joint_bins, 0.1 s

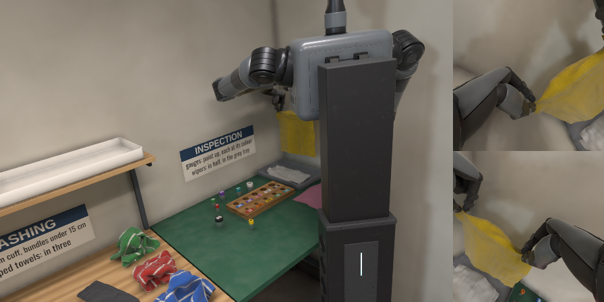R joints 30 11 -51 100 -17 -105 98, 560 -24 345, 24 6 -97, 71 -69 14, 0, tips 15 33 124, 23 46 124, 6 45 63, -14 43 56. L joints 57 44 -59 81 71 -40 -10, 715 92 346, 19 -4 -98, -60 78 -15, 0, tips 17 -33 123, 24 -48 124, 6 -45 63, -14 -43 57. Torso joints 879. Base. Camera -1007 341 770, 94 4 -34, -1 -99 -13

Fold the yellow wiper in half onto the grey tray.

128 128 128 128 128 128 128 0 128 128 128 128 128 128 128 128 128 128 128 128 128 128 128 128 128 128 128 0 128 128 128 128 128 128 128 128 128 128 128 128 121 128 128 128
